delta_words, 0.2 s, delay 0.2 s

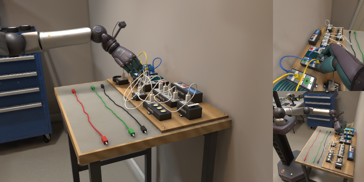R 13 291 1072, 59 77 27, 42 0 -91, 0, tips 12 37 124, 16 58 125, 7 45 63, -10 43 56, -22 42 51. Base. Camera 1190, -1 34 94, 100 2 0

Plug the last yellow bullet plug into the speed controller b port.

R right 3 up 2 near 3 tipaway 4 tipleft 1t505522491i504479491m500500500r500500500l501499500 B500500500
